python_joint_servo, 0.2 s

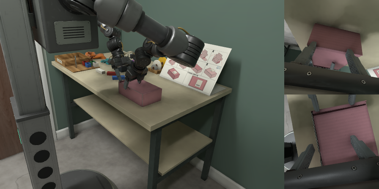R joints 61 20 -94 107 -50 -27 63, 400 22 81, 6 51 -86, 99 9 12, 87. L joints 71 41 -109 113 -33 -13 63, 416 122 82, 5 -54 -84, 100 9 0, 72. Torso joints 841. Base. Camera -177 -891 521, 52 74 -42, 83 -56 3
right.servo_j([1.066, 0.349, -1.636, 1.874, -0.868, -0.472, 1.091])
right.gripper.move(0.087)
left.servo_j([1.236, 0.713, -1.909, 1.971, -0.572, -0.231, 1.102])
left.gripper.move(0.072)
torso.move(0.841)
base.move(0.000, 0.000, 0.000)

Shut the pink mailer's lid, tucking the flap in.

right.servo_j([1.114, 0.338, -1.630, 1.876, -0.923, -0.411, 1.106])
right.gripper.move(0.047)
left.servo_j([1.259, 0.723, -1.918, 1.996, -0.590, -0.241, 1.120])
left.gripper.move(0.032)
torso.move(0.840)
